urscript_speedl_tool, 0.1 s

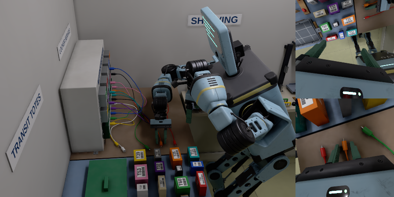R 65 1038 1211, 1 81 -58, -100 1 -1, 32. L 189 722 1031, 0 100 0, 41 0 91, 110. Base. Camera 1056, 0 53 85, 100 1 0

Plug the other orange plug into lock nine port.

speedl(in_tool([-0.004, -0.002, 0.005, 0.00, 0.00, 0.00]), a=5) # right
rq_move(180) # right
speedl(in_tool([0.000, 0.000, 0.000, 0.00, 0.00, 0.00]), a=5) # left
rq_move(0) # left
set_base([0.000, 0.000, 0.00])
